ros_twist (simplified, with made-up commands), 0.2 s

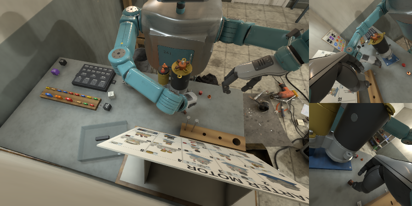R 482 113 54, -6 5 -100, -75 65 8, 14, tips 15 26 124, 15 67 126, 6 44 74. L 496 249 262, 0 0 -100, -24 97 0, 36, tips 15 -21 124, 24 -72 125, 6 -72 125. Base. Camera 847 83 668, -49 -16 -85, -26 97 -4

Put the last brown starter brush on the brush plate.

right_twist: {linear: {x: -0.001, y: -0.001, z: -0.072}, angular: {x: -0.04, y: 0.00, z: 0.05}}
right_gripper: {position: 0.007}
right_thumb: {thumb_x: 0.000, thumb_y: 0.031, thumb_z: -0.005}
right_index: {index_x: 0.000, index_y: -0.029, index_z: -0.005}
right_middle: {middle_x: 0.000, middle_y: 0.000, middle_z: 0.000}
left_twist: {linear: {x: 0.000, y: 0.000, z: 0.000}, angular: {x: 0.00, y: 0.00, z: 0.00}}
left_gripper: {position: 0.036}
left_thumb: {thumb_x: 0.000, thumb_y: 0.000, thumb_z: 0.000}
left_index: {index_x: 0.000, index_y: 0.000, index_z: 0.000}
left_middle: {middle_x: 0.000, middle_y: 0.000, middle_z: 0.000}
cmd_vel: {linear: {x: 0.000, y: 0.000}, angular: {z: 0.00}}
